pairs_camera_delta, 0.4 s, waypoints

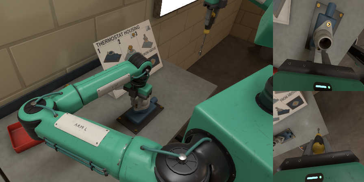R 352 -334 955, -6 74 67, 83 -34 45, 33. L -1 57 876, -6 74 67, 85 39 -35, 22. Base. Camera 738, 6 -74 -67

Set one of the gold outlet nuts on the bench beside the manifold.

R: position x=+0 y=+0 z=+0 grip=-10 | L: position x=+0 y=+3 z=+2 rotation rx=+0.4 ry=+0.1 rz=+0.0 grip=-22 | base forward=+0 left=+0 turn_left=+0.0
